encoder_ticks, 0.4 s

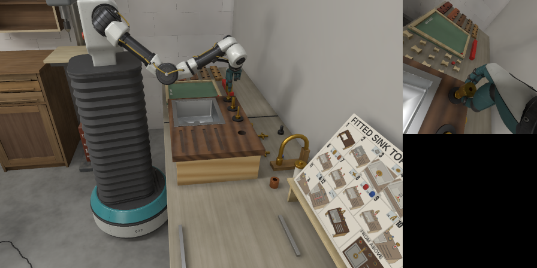R joints 42 24 75 58 -105 -62, 547 -307 224, -1 2 -100, 34 94 1, 28, tips 15 24 124, 24 68 125, 7 67 125, -10 43 56, -22 41 51. Torso joints 445. Base. Camera 4 -1527 786, 26 80 -54, 95 -31 1
2527,2322,2906,2711,852,1344,28,15,24,124,24,68,125,7,67,125,-10,43,56,-22,41,51,445,0,0,2048

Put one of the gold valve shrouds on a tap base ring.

2520,2317,2900,2698,863,1334,13,17,45,119,22,56,122,6,57,121,-10,43,55,-21,41,51,445,0,0,2048
